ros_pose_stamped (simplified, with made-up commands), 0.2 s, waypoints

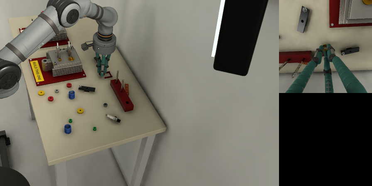R 636 139 884, 0 0 -100, -64 77 0, 16. Base. Camera 224 -830 1808, 40 59 -70, 89 -42 15
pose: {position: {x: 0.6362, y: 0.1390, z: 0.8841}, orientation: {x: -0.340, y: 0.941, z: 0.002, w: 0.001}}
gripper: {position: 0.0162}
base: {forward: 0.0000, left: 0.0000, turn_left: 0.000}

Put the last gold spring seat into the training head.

pose: {position: {x: 0.6188, y: 0.1474, z: 0.9201}, orientation: {x: -0.364, y: 0.931, z: 0.002, w: 0.001}}
gripper: {position: 0.0105}
base: {forward: 0.0000, left: -0.0001, turn_left: 0.000}
